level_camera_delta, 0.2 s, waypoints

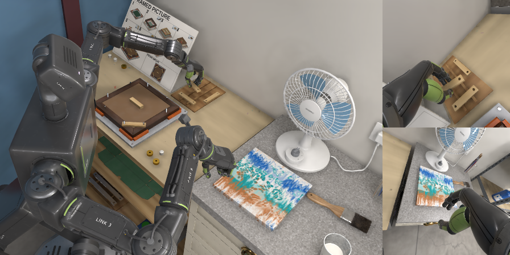R 155 964 792, 0 100 0, 94 0 34, 33, tips 15 23 124, 23 71 125, 6 71 125, -10 40 66, -21 39 60. L 100 1111 1406, 0 100 1, -84 1 -54, 14, tips 15 -32 124, 24 -61 126, 6 -61 125, -10 -43 56, -22 -42 51. Base. Camera 1191, 6 70 71, 100 -8 0

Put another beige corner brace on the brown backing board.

R500500500500500500501t500499500i500501500m500501500r500500500l499500500 L462484463500521500486t502485495i499507498m500507497r500500500l500500500 B500500500
